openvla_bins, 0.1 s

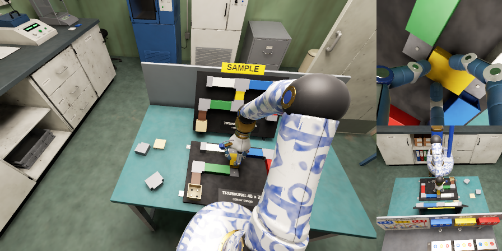R 216 157 774, -2 80 60, 13 -59 80, 31, tips 0 -20 145, 23 8 146, -23 9 147. Base. Camera 1598, 0 -66 -76

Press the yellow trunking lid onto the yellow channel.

128 128 128 128 128 128 28 128 128 128 126 128 127 128 128 128 128 128 128
